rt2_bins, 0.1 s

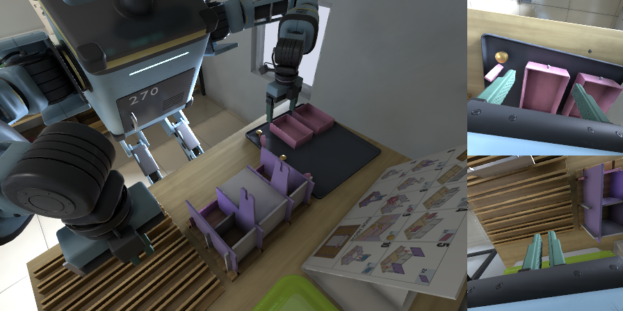R 533 -268 949, 0 0 -100, 0 100 0, 12. L 353 304 828, 1 0 -100, 11 99 0, 96. Base. Camera 746 -237 1322, -53 43 -73, 66 75 -4

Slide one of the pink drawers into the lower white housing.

0 128 128 128 128 128 128 228 128 129 128 128 128 128 32 128 128 128
